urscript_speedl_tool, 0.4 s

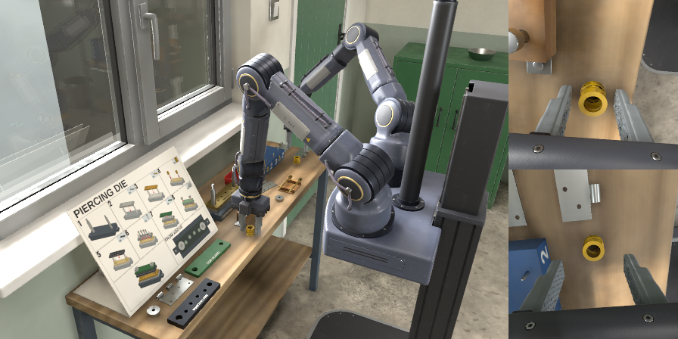R 183 790 1708, 0 100 0, 89 0 -46, 61. L -3 842 1206, 0 100 0, 89 0 -46, 43. Base. Camera 862, 0 46 89, 100 -1 0

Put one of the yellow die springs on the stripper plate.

speedl(in_tool([0.000, 0.000, 0.000, 0.00, 0.00, 0.00]), a=5) # right
rq_move(114) # right
speedl(in_tool([0.000, -0.001, -0.001, -0.01, -0.01, 0.00]), a=5) # left
rq_move(243) # left
set_base([0.000, 0.000, 0.000])
